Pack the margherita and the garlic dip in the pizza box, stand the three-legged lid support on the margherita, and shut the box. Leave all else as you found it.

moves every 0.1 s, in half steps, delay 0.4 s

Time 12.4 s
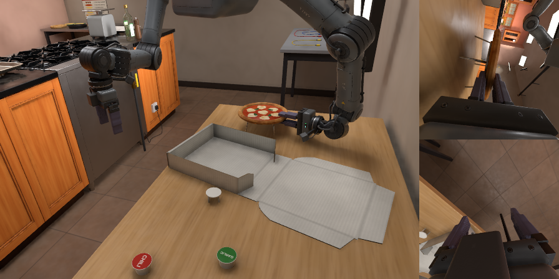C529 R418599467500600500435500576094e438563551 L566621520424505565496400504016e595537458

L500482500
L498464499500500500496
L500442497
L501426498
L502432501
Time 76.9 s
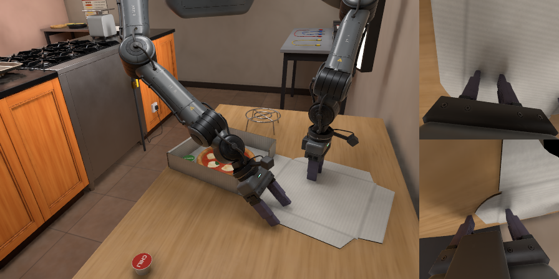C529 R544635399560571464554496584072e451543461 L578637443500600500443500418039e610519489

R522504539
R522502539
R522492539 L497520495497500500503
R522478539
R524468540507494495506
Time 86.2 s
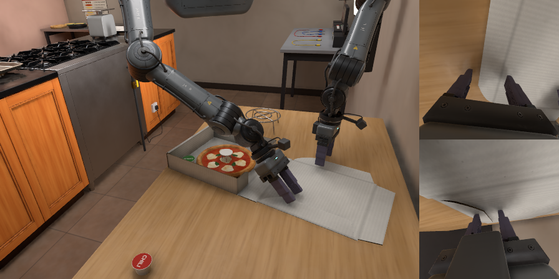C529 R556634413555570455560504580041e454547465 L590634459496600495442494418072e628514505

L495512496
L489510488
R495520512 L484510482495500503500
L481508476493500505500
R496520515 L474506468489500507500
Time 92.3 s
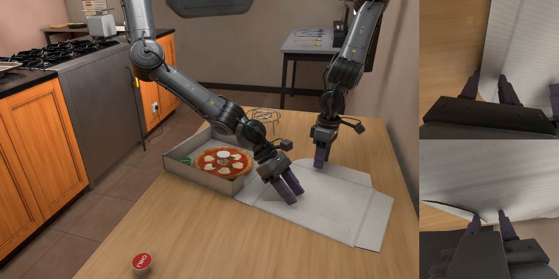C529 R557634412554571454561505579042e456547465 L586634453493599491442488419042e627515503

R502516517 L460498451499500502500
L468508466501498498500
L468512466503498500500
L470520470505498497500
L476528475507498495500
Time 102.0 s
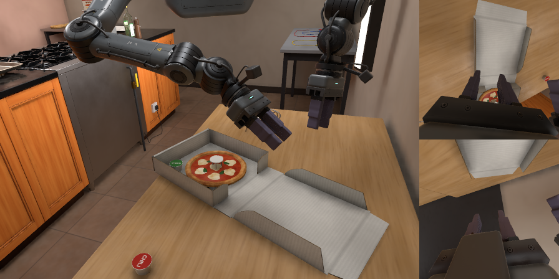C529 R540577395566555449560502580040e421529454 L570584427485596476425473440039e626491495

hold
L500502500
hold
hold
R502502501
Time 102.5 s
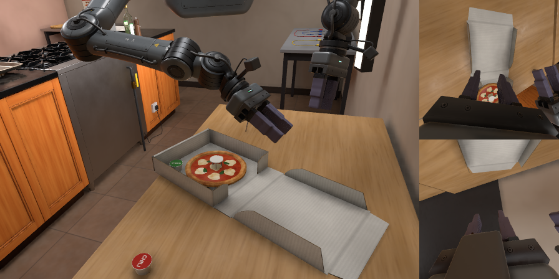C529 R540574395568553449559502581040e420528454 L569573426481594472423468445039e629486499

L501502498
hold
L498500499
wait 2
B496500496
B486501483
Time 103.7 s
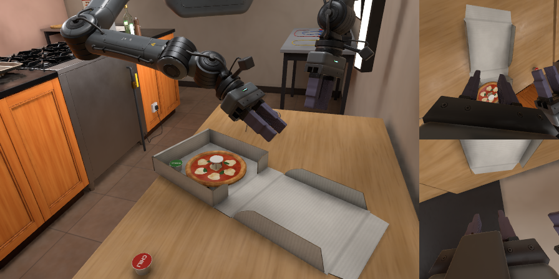C529 R535573397566553447562502579040e418528458 L565573427480594472421468447039e628487498

B457503449
B469502463
B484502480
hold
hold
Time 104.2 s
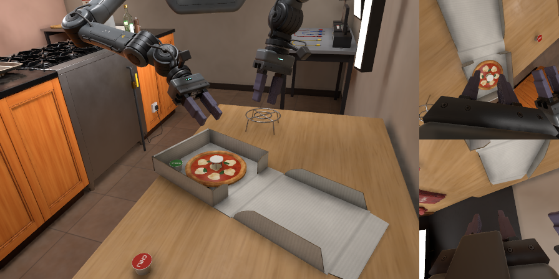C529 R497574422553553434578502563040e398528504 L533573444474594478412468466039e612487498

hold
hold
hold
hold
hold
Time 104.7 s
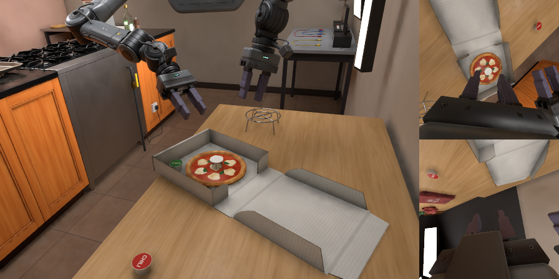C529 R490574427549553431581502559040e394528520 L527573448473594479410468471039e607487499

R500508500e500508500 L500508500e500508500
R500520500e500520500 L500520500e500520500
R502532501e500532500 L500532500e500532500
R500542500e500540500 L500542500e500540500
R500552500e502546501 L500552500e500548500
R500550500e502546501 L500550500e500546500
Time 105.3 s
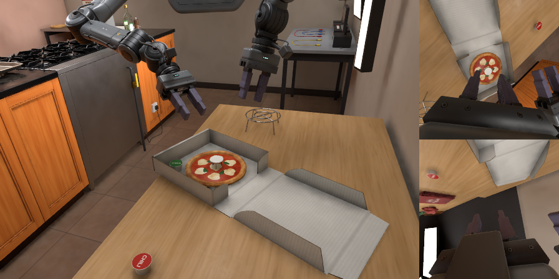C529 R490575427549553431581502559040e394528520 L527574448473594479410468471039e607487499

R500546500e502544501 L500544500e500542500
R500538500e500540500 L500536500e500538500
R500538500e500538500 L500538500e500540500
R500536500e500538500 L500538500e500538500
R500536500e500538500 L500538500e500538500
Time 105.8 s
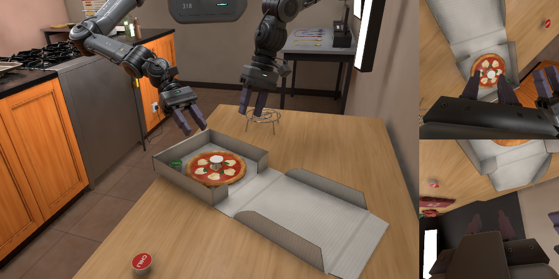C529 R490587428549553431581502559040e394540520 L527586448473594479410468471039e606499499

R500538500e500538500 L500538500e500538500
R500540500e500538500 L500538500e500538500
R500536500e498536499 L500536500e500536500
R500536500e498538499 L500536500e500538500
R500532500e497538500 L500530500e502536501
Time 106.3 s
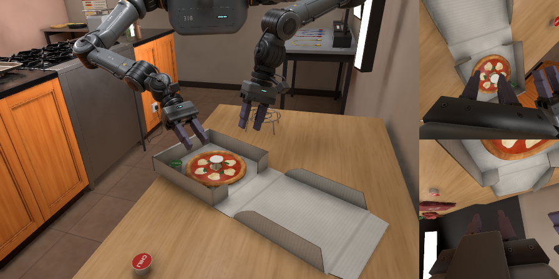C529 R490598428549553431581502559040e394551521 L527597448473594479410468471039e606510499

R499520502e497528500 L500520500e502526501
R500506500
hold
hold
hold
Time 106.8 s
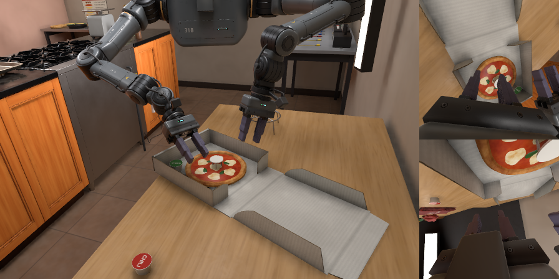C529 R490608428549553431581502559040e394562520 L527607448473594479410468471039e606520499

hold
R500498503508508491500 L503496500505490507504
R501492508515514482497 L507492498510478516508
R504490514521520478500 L513490497513468521500
R505490519523524475500 L517486496515462526512
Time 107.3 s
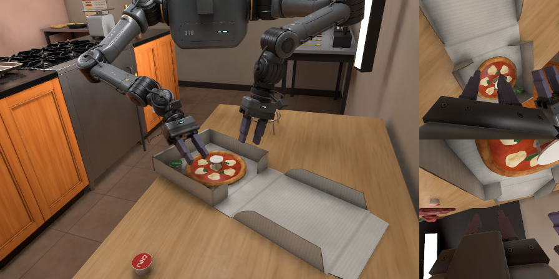C529 R490609428549553431581502559040e394563520 L527608448473594479410468471039e607521499

R508490525524524471500 L521488494516462524500
R509490530527526468495 L525490495518464522505
R509490539532532464500 L532490493520458527500
R512490549536534460500 L541490488523450529504
R517492555537536458500 L550494487527446530500
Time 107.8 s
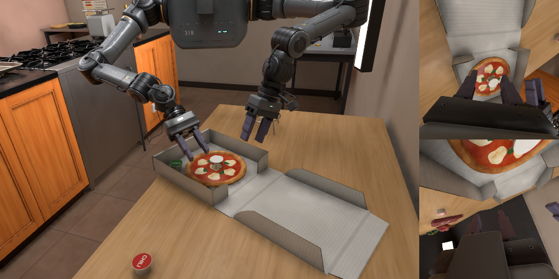C529 R491607430548555432587480545039e394565522 L529606448463591481425459448051e613524504

R515492557537538458497 L553496486529446531505
R517492558537536458500 L557498485529446531500
R517494561539536457500 L559502482530446530504
R517496561539536457500 L559506482530448530500e525506536
R517496561537536458500 L562510481531448531504
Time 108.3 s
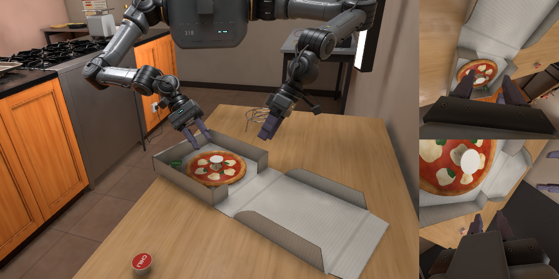C529 R494604443548559435580441506034e394573528 L540603445449584480467460415060e623528514

R517498561537538458500 L565512481531448531500
R517500561537538458500 L563516480531450531500
R517502561537536458500 L562520479533450532500
R517504561539536457500 L563522477533450532500
R517506558539536457500 L563524477533452532500
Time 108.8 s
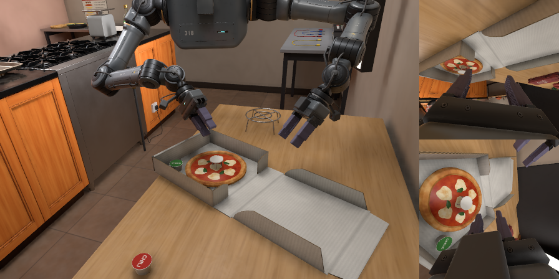C529 R499602459551561439544421457031e397583537 L556604440438573474525487404073e631532524

R518508557537536458500 L562526476533452535500
R515512554537536458500 L559528473532452540500
R513516550536536460500 L557530472531454538500
R512518541533532463500 L553532471529456540500
R512522533527528468500 L547532469528456544500
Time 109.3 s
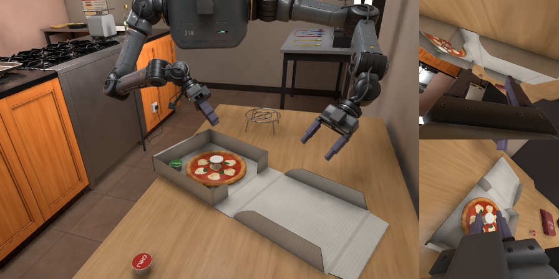C529 R503603477555561442490436424031e402593551 L574609434431563464564529429073e634537530

R507526526524526471500 L540532468527456546500
R505530522523524472500 L531530469524460546500
R503530513520520475500 L521522471519468539500
R502526507515516482500 L513516475515474536500
R502514501508508491500 L506512471513474537500
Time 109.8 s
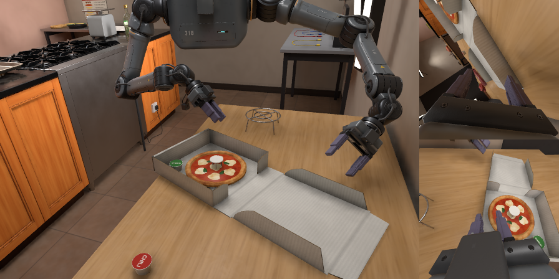C529 R507607489559558443447475419031e407601570 L590617425428548450566571474073e631546531

L499512470514474540500
R498500499500500500500 L495508472509480536500
L492504478507486526500
L497502487504492514500
R502500501
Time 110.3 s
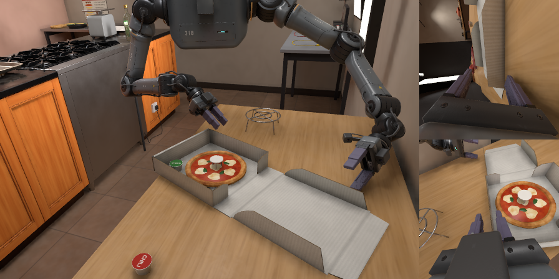C529 R508614493560556443431500427031e409602582 L595623418430531436536593507073e625560530

L500500500
hold
hold
hold
L500498500
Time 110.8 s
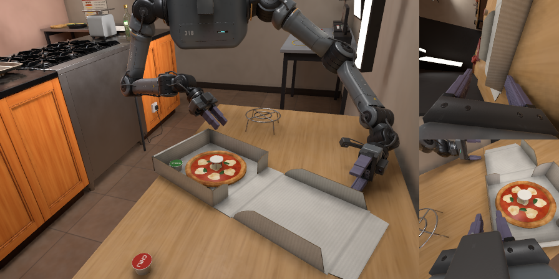C529 R508614493560556443431500427031e409602582 L594625413433521429514598516073e619567528

R501498498
hold
hold
hold
R501514498
R503530497
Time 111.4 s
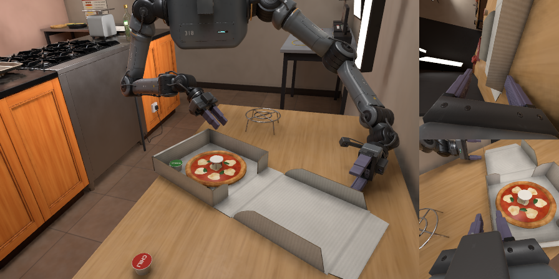C529 R508614493560556443431500427031e409602582 L594625413433521429514598516073e619567529

R504542495
R505548494
R505542494500502500500
R504530495
R501516498
hold
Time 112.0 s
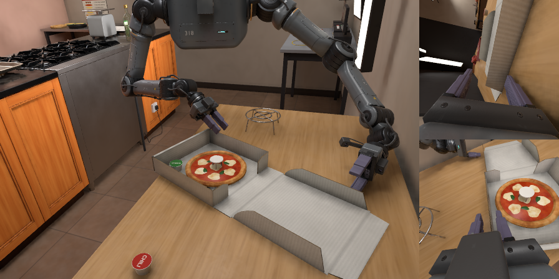C529 R509620492560556443432500427031e409602582 L594625413433521429514598516073e619567529

hold
R500500500500500500469
hold
hold
hold
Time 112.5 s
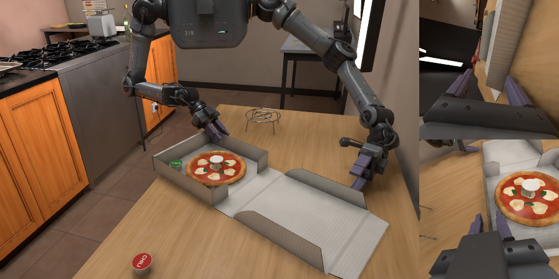C529 R510627491560556443431500428031e411603583 L594625413433521429514598516073e619567529

hold
hold
R500498500
R498488499503500497500
R498478496508500494500
R495472493509500492500
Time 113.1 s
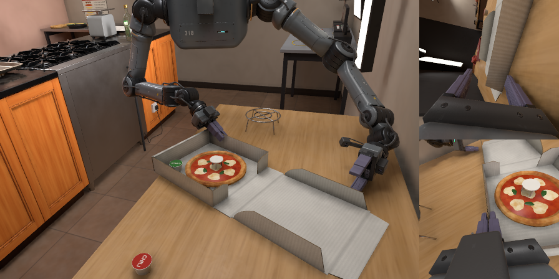C529 R510627491560556443431500428006e411603583 L594625413433521429514598516073e619567529

R494472495508500494500
R495472496506498492500
R498476496506500492500 L498500496
R498486496 L489500485
L478498477
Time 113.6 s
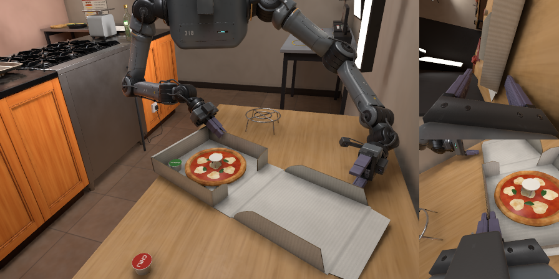C529 R509622490562556445431507428006e410603582 L594624413433521429514598516073e619567529

L470498467
L467500462
L468500463
L475496474498500499500
R500500500 L486482486495502496500
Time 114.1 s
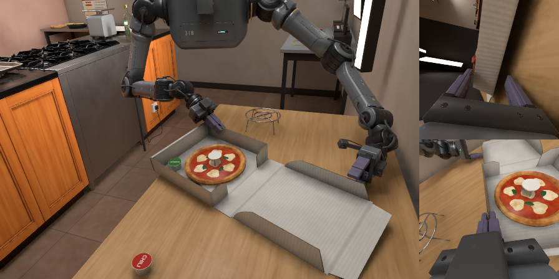C529 R508618489565556448431512428006e410603579 L591624409433521429514598516073e617567526

R502504501499500502500 L493470496491502492494
R503508503497500503500 L495464503485502490500e532488521
R502510504497500503500 L492466506483502489486
R502510504497500503500 L491464508480502486500
R500510503497500503500 L490460510479502485490
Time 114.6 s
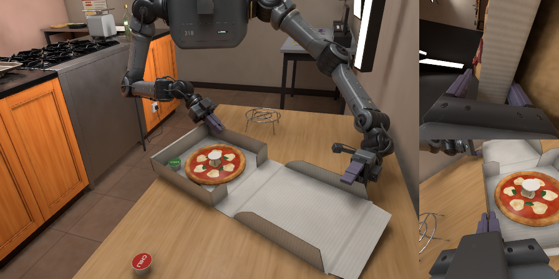C529 R508618489564555447431512428006e410602579 L584622402432521429517598513073e611567519

R502512501497500503500 L489460514476502482500
R502514501496500505500 L486458517474502481500
R503514503496500505500 L482452522473502480500
R503512503496500505500 L478448526472502477500
R503514503496500505500 L475448531472502477490
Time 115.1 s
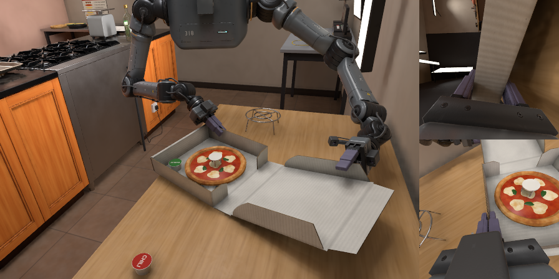C529 R509621490563556446431508428006e410603581 L581611404434516427529595494056e619564525

R503514503496500505500 L471450535472502477500
R500512503 L467448540474502476500
R502506501499500502500 L461446541475500474500e529460524
R500504500 L458448541476500472500
L454450543476500472500
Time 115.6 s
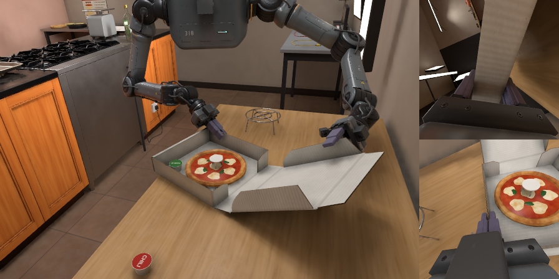C529 R510625490561556443431502428006e411603583 L575598412436510424548582470056e628559534

L452454546476500472500
L448456548476500472500
L444462549479500472500
L441466552478500474500
L440472557476500472500
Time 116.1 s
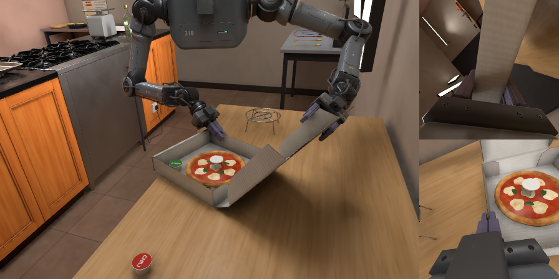C529 R510627491560556443431500428006e411603584 L564583423439506421567557453055e635549542

L436476559476502472500
L436484559476502475500
L435490560476502475500
L435498560476502475500
L433504559476502475500
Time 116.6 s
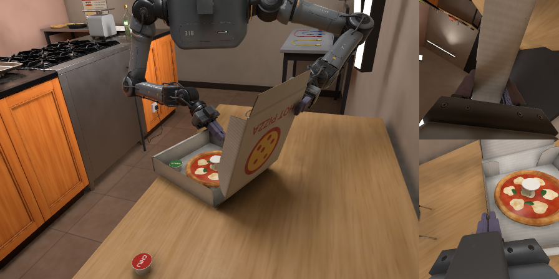C529 R510627491560556443431500428006e411603583 L547573440442503419580520444055e638545546

L434512557476500475500e479546491
L434518557476500475500
R500498500 L441522552476502475500
L448528548476502475500
L453532541476502475500
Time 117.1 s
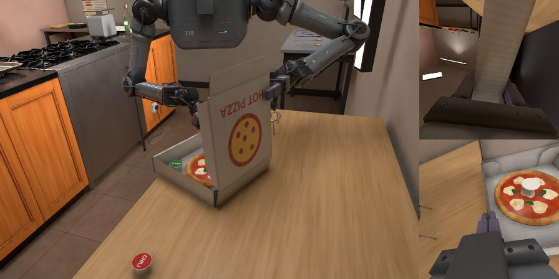C529 R510627491560556443431500428006e411603583 L531572455442498419581488442055e636552546

L454536540478502477500
L457540537478502477500
L462542533476502475500
L465546530476502475500
L470548527476500475500
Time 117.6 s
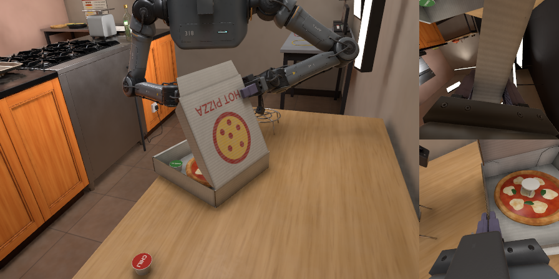C529 R510627491560556443431500428006e411603583 L516579469441494420573453450055e629566546

L477546522479500478500
L483540514484500482500e483516499
L490532510486502486500
L493524505490502490500
L497514503
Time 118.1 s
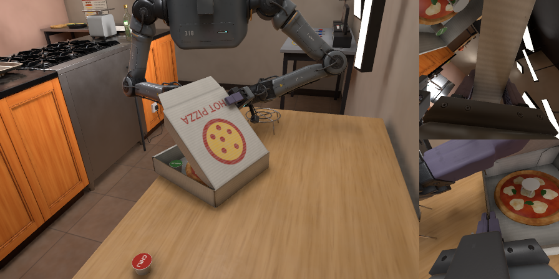C529 R510627491560556443431500428006e411603583 L507591478439490422558426464055e621578548

L500504500498500499500
L500502500
hold
R500498500500500500524
hold
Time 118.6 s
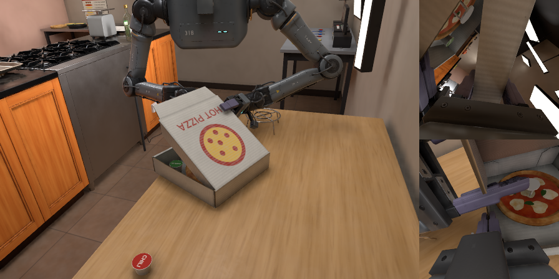C529 R510627491560556443431500428006e411603583 L505598480437489423549418472055e617581548

hold
hold
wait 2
R497500503
R487488513
R475474524
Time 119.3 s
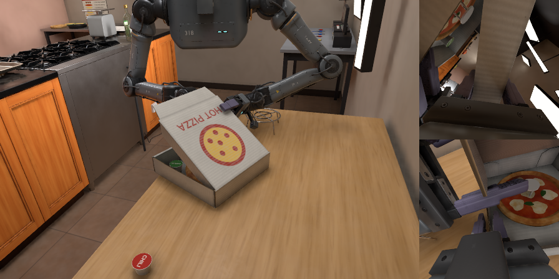C529 R510626491560556443431500428030e411603583 L505598480437488423549418472055e617581548

R459462537
R449452549
R445450551499496502500
R447450545497494503505
R459448528496486505500
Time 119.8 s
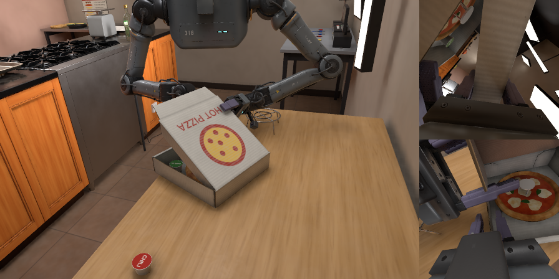C529 R506622494560556443431500428030e408602586 L505598480437488423549418472055e617581548

R470450511496480507511
R476460498497482510500
R479472493496484507500
R479476493498486506500
R479474493498486506500
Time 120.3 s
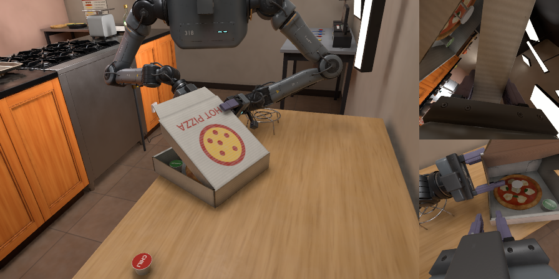C529 R492608506562557446437497423030e390592590 L505598480437488423549417472055e617581548

R481474492498486506500
R484474494496484507500e527524480
R472462484494478511507e557550475
R457446470494466516500e519500420
R449434455492456522514e480444377
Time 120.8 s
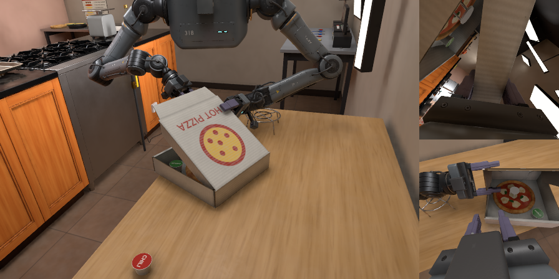C529 R486600504566560454449490415041e379583575 L505598480437488423549418472055e617581548

R457434446491456524500e474420372
R472440446491456521500e472404383
R486446444491456521500e476390394
R498450439492460519500e492384400
R508454434490460518500e510386407
